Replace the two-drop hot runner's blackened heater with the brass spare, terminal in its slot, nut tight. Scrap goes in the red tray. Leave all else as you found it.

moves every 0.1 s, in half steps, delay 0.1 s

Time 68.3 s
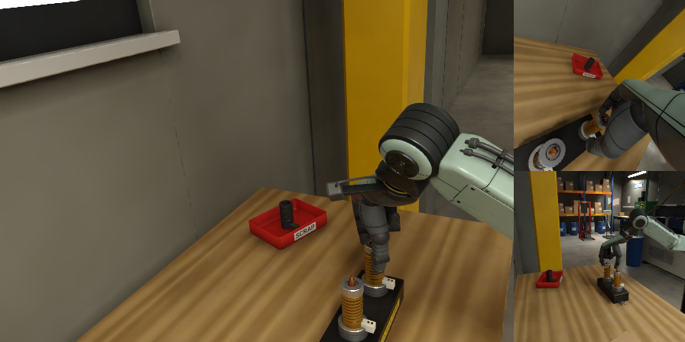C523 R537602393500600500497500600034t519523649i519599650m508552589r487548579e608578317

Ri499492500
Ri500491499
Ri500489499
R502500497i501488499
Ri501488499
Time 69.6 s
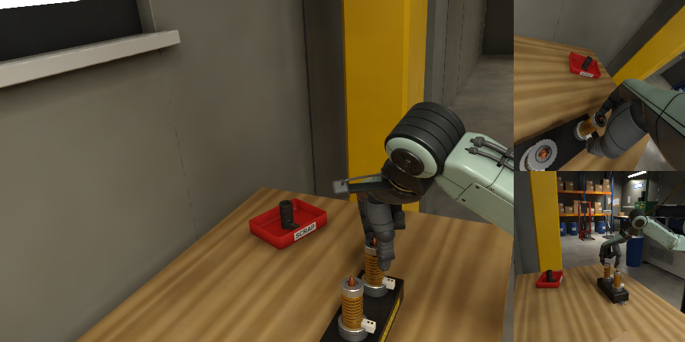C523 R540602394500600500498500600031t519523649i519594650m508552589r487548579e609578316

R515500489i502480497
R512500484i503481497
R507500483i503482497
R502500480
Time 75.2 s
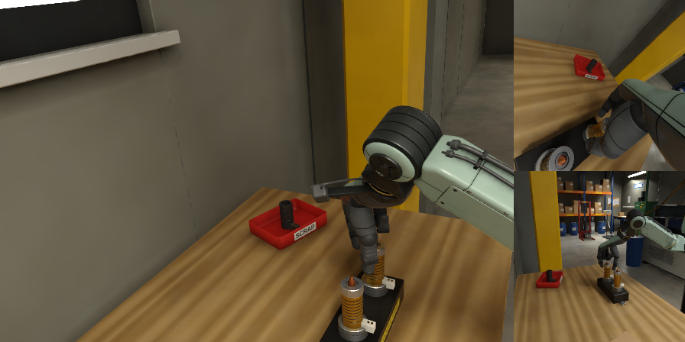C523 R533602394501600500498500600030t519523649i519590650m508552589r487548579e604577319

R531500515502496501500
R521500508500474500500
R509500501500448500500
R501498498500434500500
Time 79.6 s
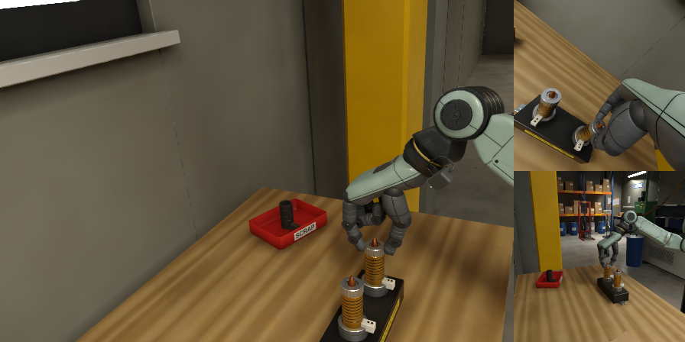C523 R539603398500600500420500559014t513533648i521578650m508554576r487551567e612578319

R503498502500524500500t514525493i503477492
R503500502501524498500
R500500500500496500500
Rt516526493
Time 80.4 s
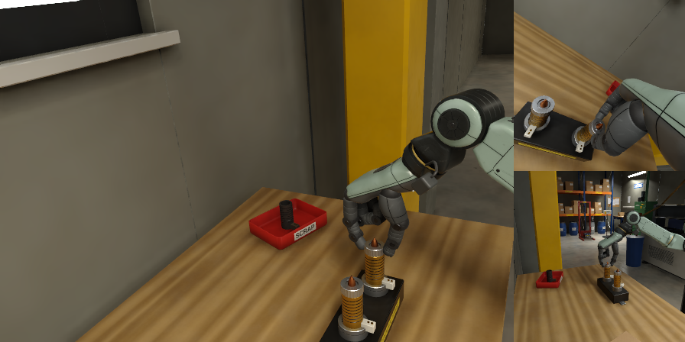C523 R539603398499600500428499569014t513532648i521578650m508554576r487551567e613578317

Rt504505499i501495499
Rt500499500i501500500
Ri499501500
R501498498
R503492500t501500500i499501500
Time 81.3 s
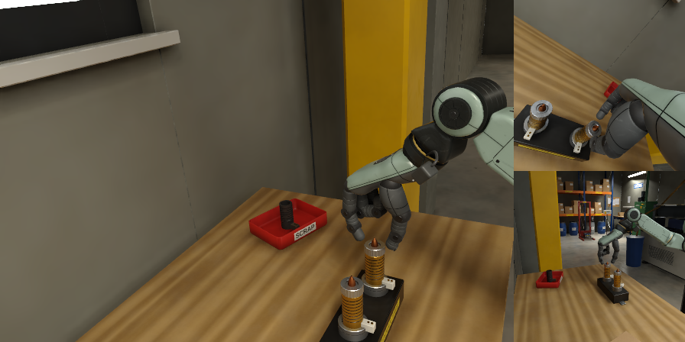C523 R539598398499600500429499570025t514526648i520585650m508553579r487551570e612578319

R508436496489500509500t504498500m500500507r500499506
R515438493481500516500m499499506r500499506
R521446491475502521500i500499500m499499505r500499505
R524450490473502525500m500500502
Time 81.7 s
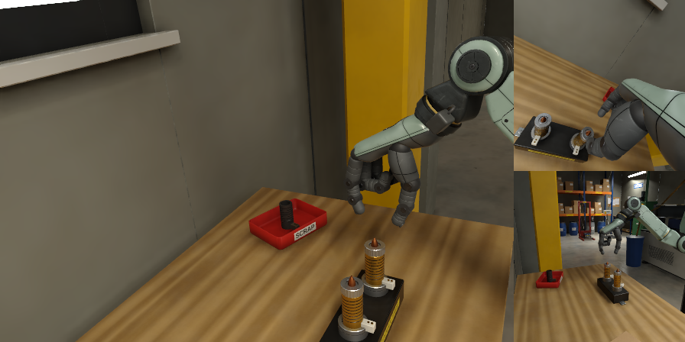C523 R541584396490599490429500570030t519522648i520590650m508553588r487549578e610577324

R521454491474500523500m500500501
R516466492480500518500m500500501
R511478495486500512500
R505488496
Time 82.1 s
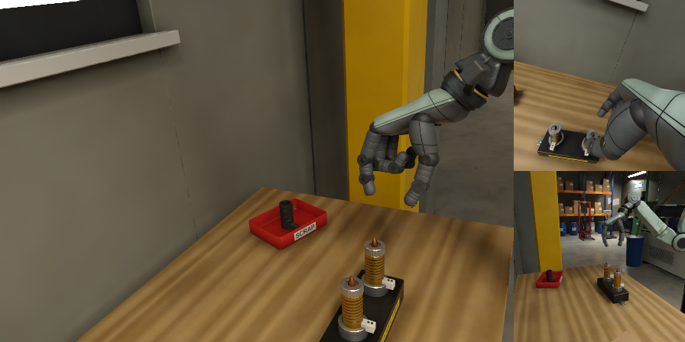C523 R545575394474593474430500571030t519522648i520590650m508552589r487549580e611576328

R501496498
hold
hold
hold
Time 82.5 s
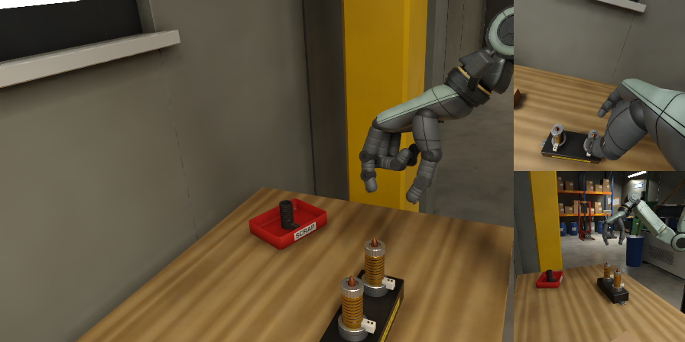C523 R545574393473592473429500571030t519522648i520590650m508552589r487549580e611576329

hold
hold
hold
hold
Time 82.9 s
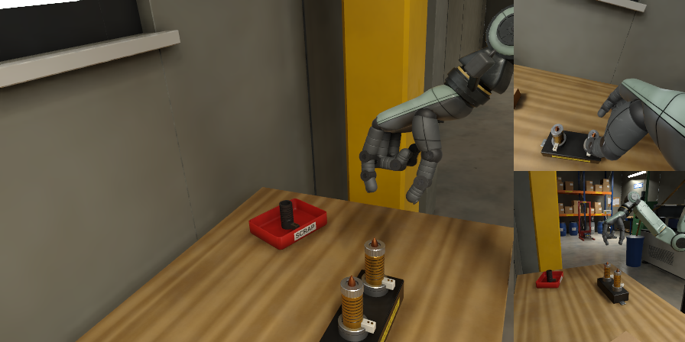C523 R545574393473592473429501571030t519522648i520590650m508552589r487549580e611576329

hold
hold
hold
hold
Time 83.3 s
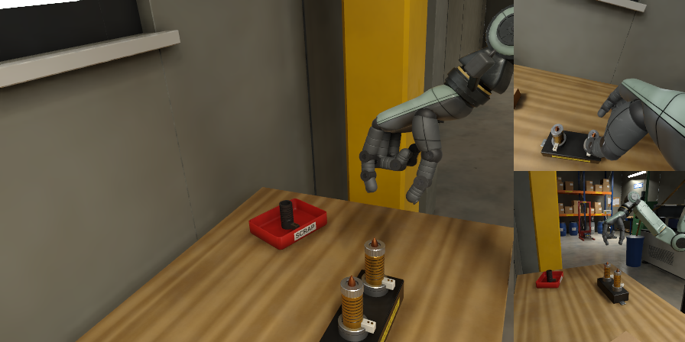C523 R545574393473592473429501571030t519522648i520590650m508552589r487549580e611576329

done
